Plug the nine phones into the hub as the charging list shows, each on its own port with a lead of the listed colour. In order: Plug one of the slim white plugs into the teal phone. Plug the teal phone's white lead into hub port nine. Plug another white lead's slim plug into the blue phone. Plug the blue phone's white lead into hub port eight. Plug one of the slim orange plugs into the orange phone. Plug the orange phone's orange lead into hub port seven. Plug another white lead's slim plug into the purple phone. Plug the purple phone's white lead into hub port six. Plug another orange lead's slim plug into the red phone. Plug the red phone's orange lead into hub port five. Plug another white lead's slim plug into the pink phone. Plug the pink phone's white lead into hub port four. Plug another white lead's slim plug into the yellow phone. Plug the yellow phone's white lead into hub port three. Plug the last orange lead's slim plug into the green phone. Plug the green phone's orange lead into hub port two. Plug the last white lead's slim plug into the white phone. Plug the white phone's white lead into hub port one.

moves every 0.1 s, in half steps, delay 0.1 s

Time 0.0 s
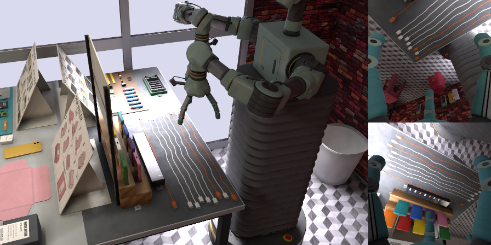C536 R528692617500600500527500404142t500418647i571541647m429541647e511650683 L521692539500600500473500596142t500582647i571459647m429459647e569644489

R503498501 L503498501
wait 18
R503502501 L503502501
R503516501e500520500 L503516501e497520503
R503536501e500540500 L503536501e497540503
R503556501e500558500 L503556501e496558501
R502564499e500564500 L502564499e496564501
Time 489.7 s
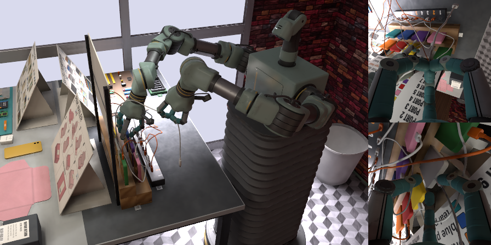C536 R458711532468594491410467471030t500477647i520511646m480511646e497646606 L498677509471590533563544436000t500507634i507496633m493496634e578643465

R599490536499476503500e503468558
R614494542497464503500e500478569 L503496503
R625500547497456503500
R634508547495450504500
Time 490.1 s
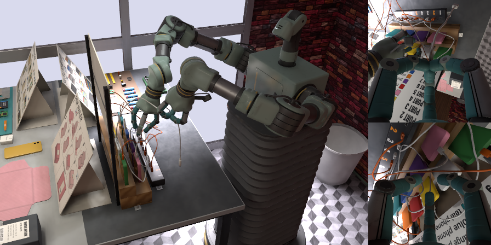C536 R474710537468594486415465460030t500477647i520511646m480511646e498640617 L498677509471590533563544436000t500507634i507496633m493496634e578643465

R633522543495450504500
R620548528497462503500 L503496501
R600570513
R575580500
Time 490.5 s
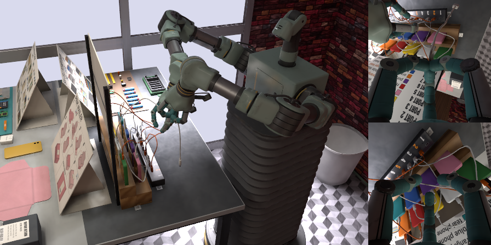C536 R492713543470592476428462443030t500477647i520511646m480511646e498640624 L498677510471590533563544436000t500507634i507496633m493496634e578643466

R555576494 L504498499
R536558493
R524540495
hold
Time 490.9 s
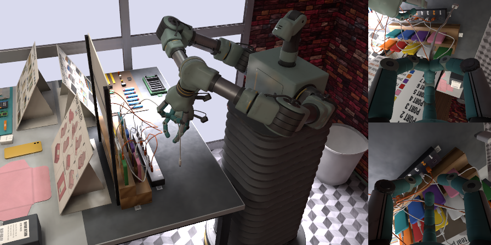C536 R501725542471593476430462440030t500477647i520511646m480511646e496645618 L498677509471590533564544436000t500507634i507496633m493496634e578643466

hold
R504502501
hold
hold
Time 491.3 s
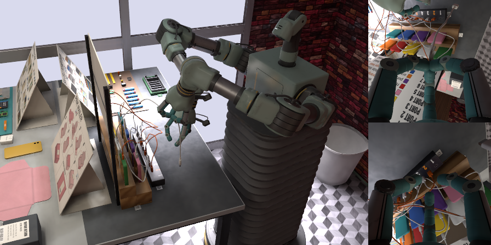C536 R503728542471593475430462440030t500477647i520511646m480511646e495646616 L498676510471590533563544436000t500507634i507496633m493496634e578643466

R503498501
hold
R507496496500502500500
R511496488500508500500
R519494473499516498500
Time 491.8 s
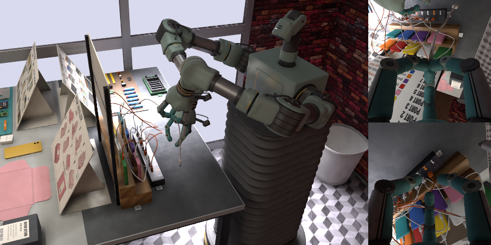C536 R503728541471593476429462441030t500477647i520511646m480511646e496646615 L498676510471590533563544436000t500507634i507496633m493496634e578643466

R528492456501526497500
R541486435501536497500
R552484417503546497500
R562482403503554495500
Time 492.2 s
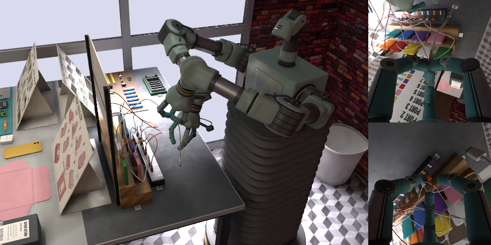C536 R508727533469593482419464453030t500477647i520511646m480511646e501641601 L498677510471590533563544436000t500507634i507496633m493496634e578643466

R564482395501560496500
R542484405497554505500
R513490421496542514500
R480496450494526523500
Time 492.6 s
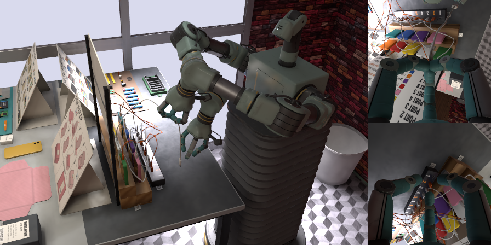C536 R515725519465593491410464477030t500477647i520511646m480511646e511636584 L498676509471590533563544436000t500507634i507496633m493496634e578643466

R460500471493512525500
R456500486493504523500
R465500494495500518500
R480498498497500511500
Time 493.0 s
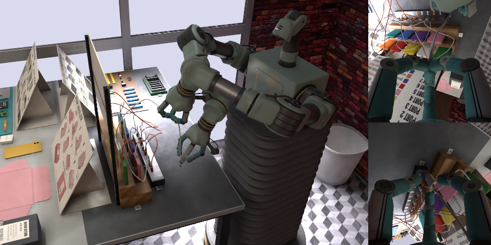C536 R509725513453588491414452485030t500477647i520511646m480511646e518636575 L498676509471590533563544436000t500507634i507496633m493496634e578643466

R492498500e493512498
hold
hold
hold
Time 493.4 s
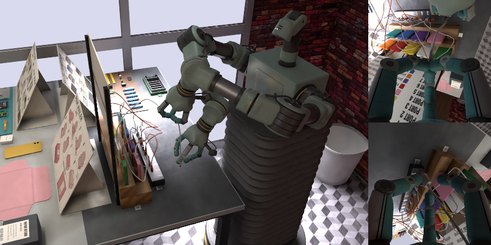C536 R508725513450586491415450485030t500477647i520511646m480511646e517636574 L498676509471590533563544436000t500507634i507496633m493496634e578643466

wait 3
R501498504
hold
hold
R499496509
R497494511t500504500i497498500m504498500
Rt500505500i496498500
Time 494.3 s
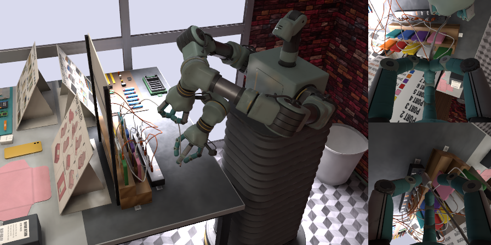C536 R508725513450586491415450485030t500477647i520511646m480511646e517637574 L498677509471590533563544436000t500507634i507496633m493496634e578643465

R500494508t500505500i496498500m504498500
Rt500505500i496498500m504498500
R501496504t500505500i496498500m504498500
Rt500505500i496498500m504498500
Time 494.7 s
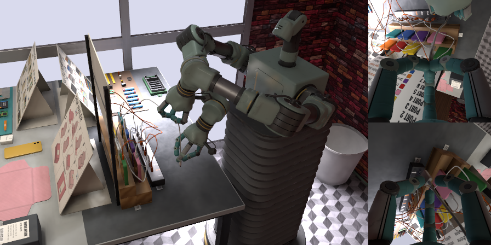C536 R507725514450586491415450485019t500484647i515509647m485509647e517636575 L498676509471590533563544436000t500507634i507496633m493496634e578643466

Rt500505500i496497500m504497500
Rt500505500i496497500m504497500
Rt500505500i495497500m505497500
Rt500505500i495498500m505498500
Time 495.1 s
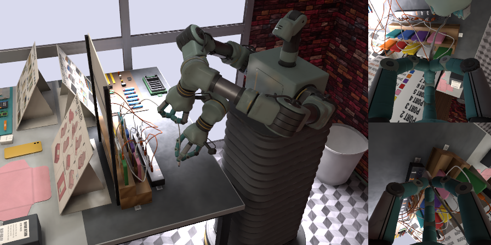C536 R507725514450586491415450485008t500490647i511506647m489506647e517636575 L498676509471590533563544436000t500507634i507496633m493496634e578643466

Rt500505500i495497500m505498500
Rt500502499i496498498m504498498
Rt500505497i492496495m508496495
Rt500506497i491495495m509495495
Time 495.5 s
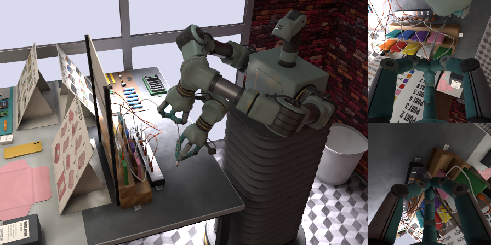C536 R507725514450586491415450485002t500493647i509504647m491504647e517636575 L498676509471590533563544436000t500507634i507496633m493496634e578643466

hold
Ri491496496
hold
hold
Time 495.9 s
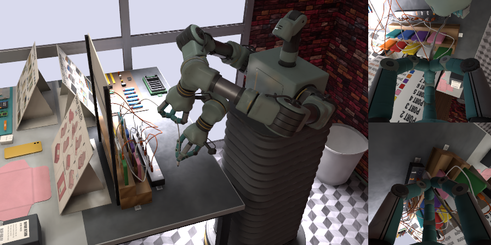C536 R507725514450586491415450485001t500494647i509504648m491504648e517636575 L498676509471590533563544436000t500507634i507496633m493496634e578643465

R501496504496500499500t500507496i488494493m512494493 L500500506
R501496504491500497500t500508496i487493493m513493493 L499504511
R502494506481500493500 L497514518
R500492506472500490500 L494522523
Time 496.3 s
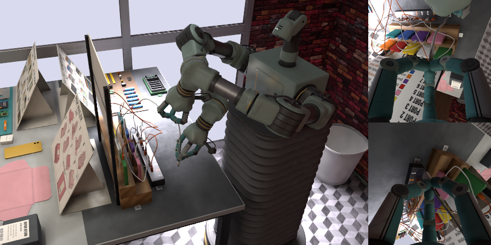C536 R507724514451586489414450487000t500495646i509504648m491504648e516636576 L498677510471590533563544436000t500507634i507496633m493496634e578643466

R498490507460500485500 L494528527
R498490507451500484500 L492528528i493504494m508504494
R500488508446500481500 L495524525t500502500i500500499m500500499
R500488508444500480500 L495516518t500516504i515491505m485491505
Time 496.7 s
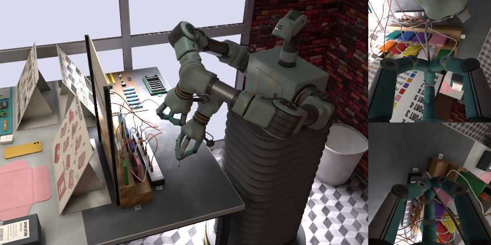C536 R507723514457586470411455497000t500495646i509504648m491504648e509637586 L496682513471590533563544436000t500507634i507496633m493496634e576645466

R500488508448500480500 L500508513t500526507i525485507m474485507
R502492506455500484500 Lt500525506i525486507m475486507
R502494506467500487500 Lt500517502m484491503
R503494503477500493500 L503498501
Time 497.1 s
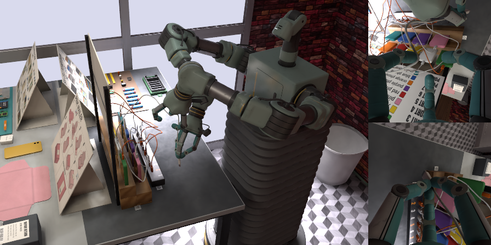C536 R507722514466577446407466509000t500495646i509504648m491504648e498647602 L496683515471590533563544436055t500534640i531482641m469482641e575647466

Lt500503500
R503496501493500498500
L504492499498502501500t500501500
R501498502 L507486496496504501500t500502501
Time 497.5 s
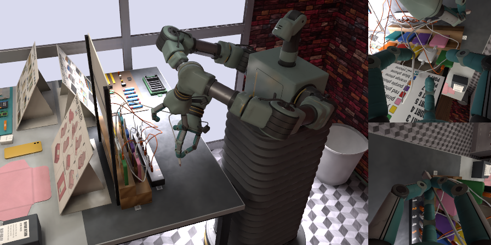C536 R507721514468575442406468511000t500495646i509504648m491504648e496649605 L496683515471590533563544436061t500537640i534481641m467481641e575647466

R497502505503498501500 L510472493493506504500
R493506511504496501500 L515460487487508506500
R484516517509492503500 L520450483483510507500
R474524525514486504500 L521444481481512508500
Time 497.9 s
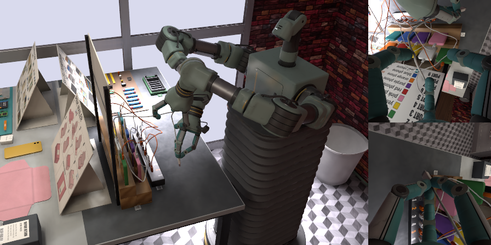C536 R506722515468575443406468509000t500495646i509504648m491504648e496650606 L497679513470591530560542432062t500539641i534481641m466481641e577644466

R461536535521480506500 L523440480481514508500
R450548543528476508500 L521438479481514508500
R439558548536476510500 L521438479479514506500
R433564548546478513500 L523440478479514506500
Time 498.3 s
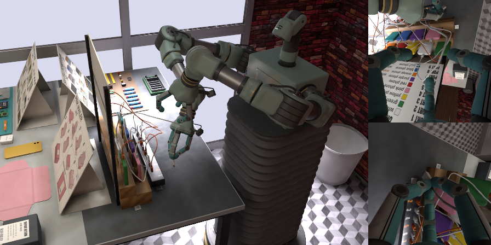C536 R499730521471582450407463493000t500495646i509504648m491504648e494651610 L501669509468592522552537423062t500539641i534481641m466481641e581636468

R431566540551486516500 L523442480481512508500
R434564531553492517500 L521446481483512507500
R444558522551496518500e514514424 L518456484487510506500
R454552514545498516500e510530430 L513468488489508504500
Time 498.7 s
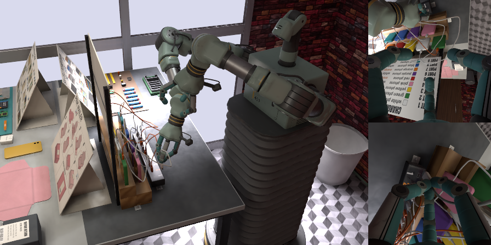C536 R488741527467590472411460476000t500495646i509504648m491504648e496651603 L503661505465593515546531417062t500539641i534481641m466481641e585630470

R468550510533500511500e502542447 L508480493
R478548509
R489542505509500503500
R495532506
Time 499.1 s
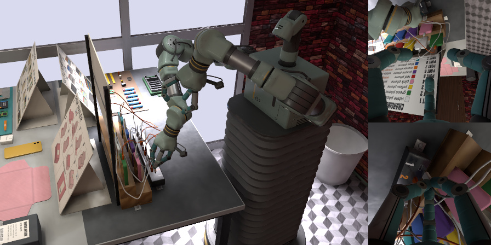C536 R483749529463592486413460470000t500495646i509504648m491504648e496657596 L504659504465593513544529415062t500539641i534481641m466481641e586628470

R501520502
hold
hold
hold
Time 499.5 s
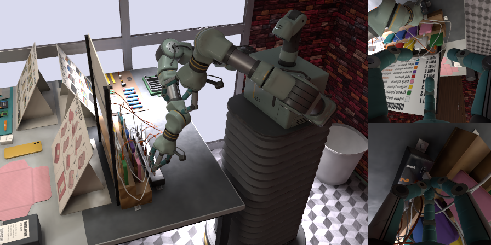C536 R483752529462592486414460470000t500495646i509504648m491504648e496659595 L504659504465593513544529415062t500539641i534481641m466481641e586628470

hold
hold
hold
hold
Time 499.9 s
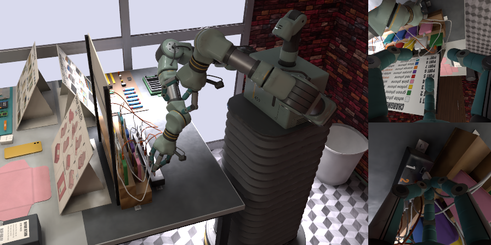C536 R483752529462592486414460470000t500495646i509504648m491504648e496659595 L504659504465593513544529415062t500539641i534481641m466481641e586628470

hold
R503496501
hold
hold
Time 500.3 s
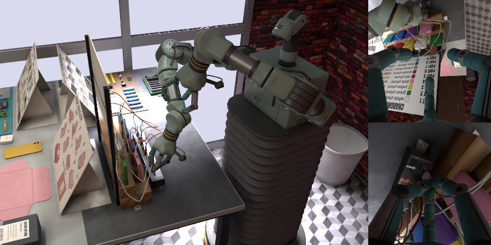C536 R483752529462592486414460470000t500495646i509504648m491504648e496659595 L504659504465593513544529415062t500539641i534481641m466481641e586628470

hold
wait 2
R501500502
R501502502
R501506502
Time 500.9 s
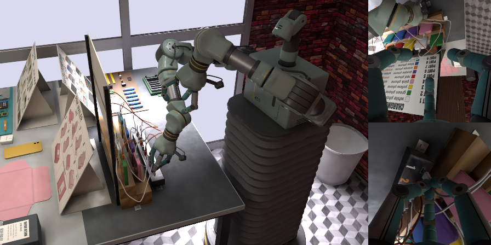C536 R483752529462592486414460470000t500495646i509504648m491504648e496659595 L504659504465593513544529415062t500539641i534481641m466481641e586628470

R501508502
R499510503
R499510503e493526504
R499508504e491534505
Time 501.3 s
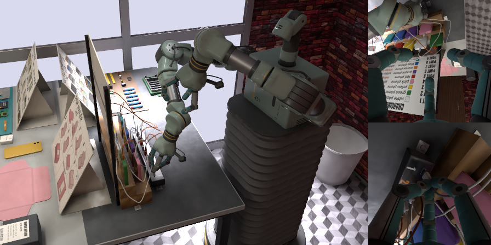C536 R482753529462592486413460470000t500495646i509504648m491504648e496660595 L504659504465593513544529415062t500539641i534481641m466481641e586628470

R501508504e490534509
Re493528504
hold
hold
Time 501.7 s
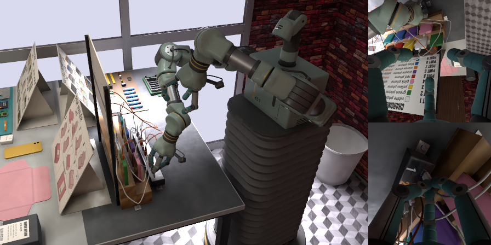C536 R482754529462591486414459470000t500496646i509505648m491505648e495663596 L504659504465593513544529415062t500539641i534481641m466481641e586628470

hold
hold
hold
hold
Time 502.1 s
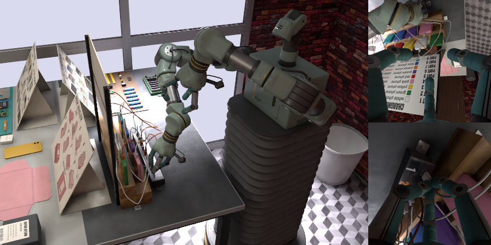C536 R482754529462591486414459470000t500497645i509505648m491505648e494664597 L504659504465593513544529415062t500539641i534481641m466481641e586628470

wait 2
R506510505
R508518504
R508522506
R510526505
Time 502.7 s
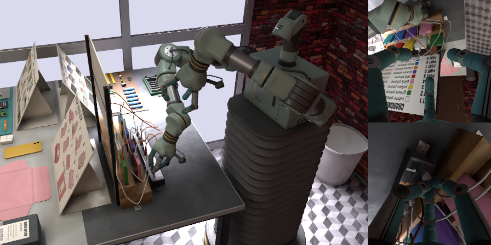C536 R482755529462591486414459470000t500498645i509505648m491505648e494664597 L504659504465593513544529415062t500539641i534481641m466481641e586628470

R508528506
R508530506i487492492
hold
hold
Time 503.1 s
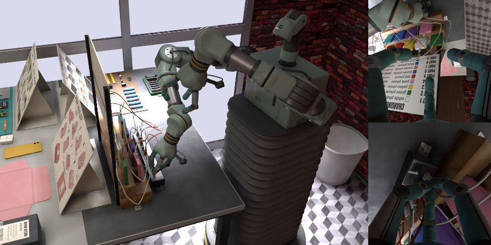C536 R483756529461591485414458470000t500498645i509506648m491506648e494666596 L505659504465593513544529415062t500539641i534481641m466481641e586628470

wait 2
R504516505t500504498
R504510505t500498500i493495495m507495495
R504506505t500487501i503501497m497501497
R504504505t500483501i510505499m490505499
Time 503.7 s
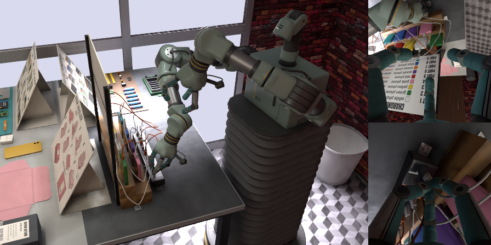C536 R483756529461591485414458470000t500497645i509506648m491506648e494666596 L504659504465593513544529415062t500539641i534481641m466481641e586628470

R504498505t500480502i512506500m488506500
R506492505t500489501i512506501m488506501
R508484506i506503500m490504500
R517480507i501500500m492503500
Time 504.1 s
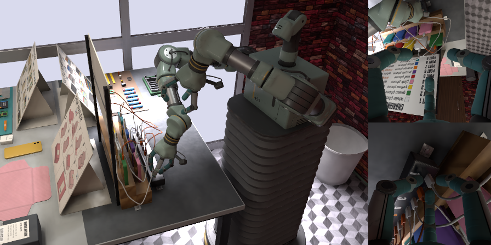C536 R483757529462592486414460470028t500478646i519511647m483511646e494666596 L504659504465593513544529415062t500539641i534481641m466481641e586628470

R529468512
R543458518t500494500i504502500m492504500
R553446521500498500500t500486500i511507500m485507500
R556440527500492500500t500480500i517510500m478511499
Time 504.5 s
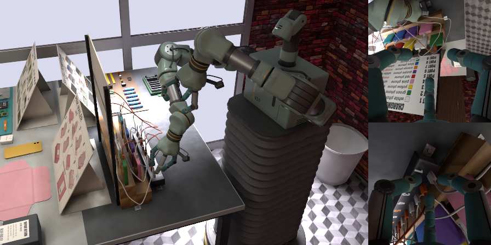C536 R488752531462591486414460470039t500474647i522513647m473516646e495660597 L504659504465593513544529415062t500539641i534481641m466481641e586628470

R556436533500478500500m485508499 L503498503
R552436538502466499500m496503500
R546436547502456499500m503499501
R541438552502450499500
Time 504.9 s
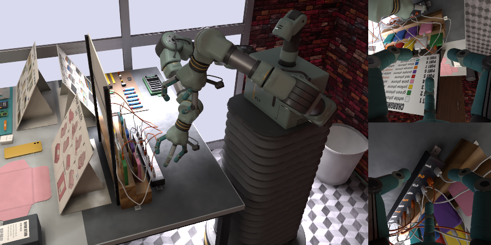C536 R495744535464591482417460462074t500457647i537521647m457524646e496653602 L504659504465593513544529415062t500539641i534481641m466481641e586628470

R534444563502446499500m503499501
R528452571502446499500
R520460578502446499500
R515468583502446499500
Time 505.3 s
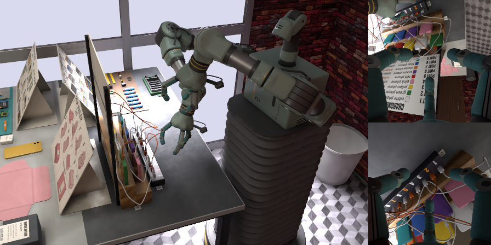C536 R501735544470592474431460440073t500456647i538522647m461522647e495648616 L504659504465593513544529415062t500539641i534481641m466481641e586628470

R510472585501448497500
R508476586501450497500
R505478578502454499500
R506482567502460499500
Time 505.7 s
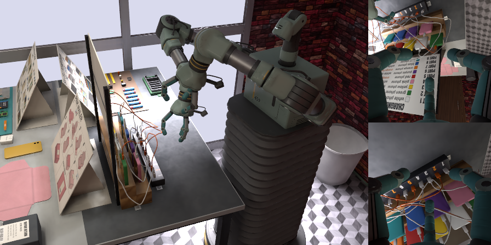C536 R503730558480592467453461421072t500456647i538522647m462522647e495650643 L504659505465593513544529415062t500539641i534481641m466481641e586628470

R505486551502470499500
R504490534502478499500
hold
hold
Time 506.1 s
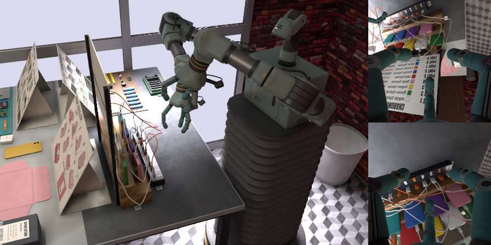C536 R504728566486592464467462414072t500456647i538522647m462522647e497652653 L504659505465593513544529415062t500539641i534481641m466481641e586628470

R503496503
hold
hold
hold
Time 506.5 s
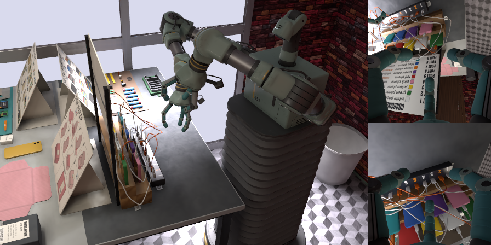C536 R504728567487593465468462413072t500456647i538522647m462522647e498652653 L504659505465593513544529415062t500539641i534481641m466481641e586628470

hold
R502498499
hold
hold
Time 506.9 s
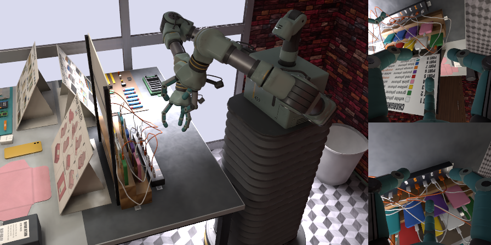C536 R504728567487593465468462413072t500456647i538522647m462522647e498652653 L504659505465593513544529415062t500539641i534481641m466481641e586628470

hold
hold
hold
hold
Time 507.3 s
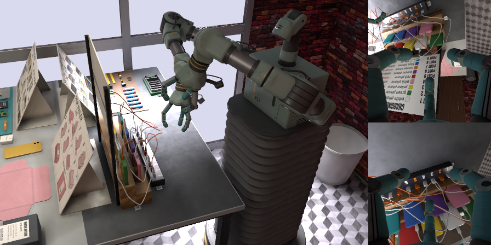C536 R504728567487593465468462413072t500456647i538522647m462522647e498652653 L504659505465593513544529415062t500539641i534481641m466481641e586628470

done
